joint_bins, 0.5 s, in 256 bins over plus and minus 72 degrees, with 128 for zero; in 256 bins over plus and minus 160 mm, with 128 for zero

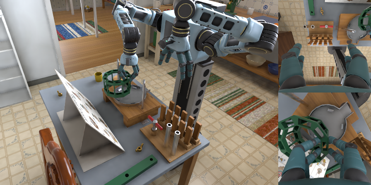R joints 110 4 -104 80 -70 82 114, 458 51 203, 3 -2 -100, -75 66 -4, 14, tips 17 -15 130, 19 15 130, -19 15 130, -19 -16 131. L joints 151 62 -124 105 -59 105 -51, 400 302 362, 0 0 -100, 0 -100 0, 112, tips 19 66 131, 19 -66 131, -19 -66 131, -19 66 131. Torso joints 629. Base. Camera 908 786 734, -47 -66 -59, -83 56 4

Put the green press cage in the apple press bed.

128 127 128 140 126 123 136 0 128 128 128 127 128 129 127 128 128 127 128 127 128 128 128 128 128 128 128 255 128 128 128 128 128 128 128 128 128 128 128 128 128 128 128 128
